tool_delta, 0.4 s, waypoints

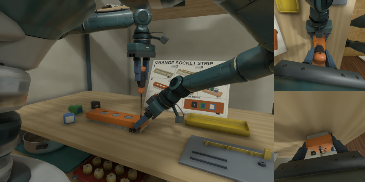R 23 250 614, -61 73 30, -45 -1 -89, 78. L 18 74 616, 0 100 0, -65 0 -76, 33. Base. Camera 281, 0 20 98, 100 -1 0

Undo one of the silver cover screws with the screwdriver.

R500500500500500500490 L498500489500500510467 B500500500
